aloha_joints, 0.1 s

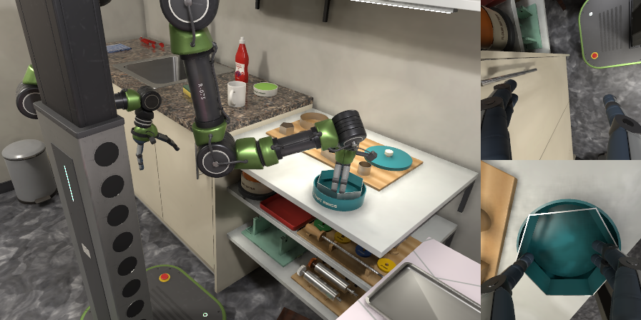R joints 45 2 107 41 -89 118, 436 -456 907, 8 3 -100, -91 -41 -8, 89, tips 0 -52 147, 12 55 148, -12 54 148. L joints -17 -40 127 0 -107 0, 214 179 825, 34 -10 -94, -89 28 -35, 126, tips 0 75 145, 12 -74 147, -12 -74 147. Torso joints 683. Base. Camera -460 -886 1526, 63 59 -50, 70 -72 2
[-0.304, -0.702, 2.223, 0.000, -1.859, 0.005, 1.00, 0.000, 0.075, 0.145, 0.012, -0.074, 0.147, -0.012, -0.074, 0.147, 0.779, 0.028, 1.868, 0.713, -1.550, 2.057, 0.71, 0.000, -0.052, 0.147, 0.012, 0.055, 0.148, -0.012, 0.054, 0.148, 0.683, 0.000, 0.000, 0.000]

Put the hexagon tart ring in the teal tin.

[-0.304, -0.702, 2.223, 0.000, -1.859, 0.005, 1.00, 0.000, 0.075, 0.145, 0.012, -0.074, 0.147, -0.012, -0.074, 0.147, 0.778, 0.017, 1.826, 0.714, -1.509, 2.023, 1.00, 0.000, -0.079, 0.140, 0.012, 0.074, 0.143, -0.012, 0.073, 0.143, 0.683, 0.000, 0.000, 0.000]
